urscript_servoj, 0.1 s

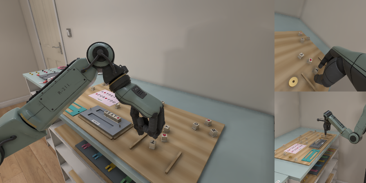R joints -39 14 111 -33 -99 45, 553 248 924, 5 -1 -100, 94 -33 5, 14, tips 20 33 149, 21 79 150, 8 53 89, -13 49 79. Torso joints 656. Base. Camera 558 -117 1220, -9 91 -40, 100 10 -1
servoj([-0.6749, 0.2401, 1.9398, -0.5775, -1.7320, 0.7906])
rq_move(224)
set_thumb([0.020, 0.033, 0.149])
set_index([0.021, 0.079, 0.150])
set_middle([0.008, 0.053, 0.089])
set_ring([-0.013, 0.049, 0.079])
set_torso([0.656])
set_base([0.000, 0.000, 0.0000])

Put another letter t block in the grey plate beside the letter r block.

servoj([-0.6672, 0.2520, 1.8907, -0.6156, -1.7225, 0.8458])
set_base([0.000, 0.000, 0.0001])
